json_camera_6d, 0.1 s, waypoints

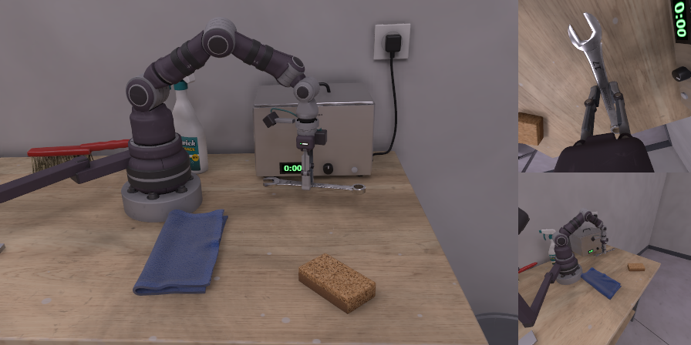R 100 14 1006, 5 91 41, 30 -41 86, 17. Camera 497, -5 -91 -41
{"arm": {"position": [0.100, 0.014, 1.006], "rotation": [-0.951, -0.081, 0.297, 0.304, -0.410, 0.860], "gripper": 0.017}}

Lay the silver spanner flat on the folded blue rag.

{"arm": {"position": [0.040, 0.027, 0.967], "rotation": [-0.764, -0.233, 0.601, 0.643, -0.345, 0.683], "gripper": 0.000}}
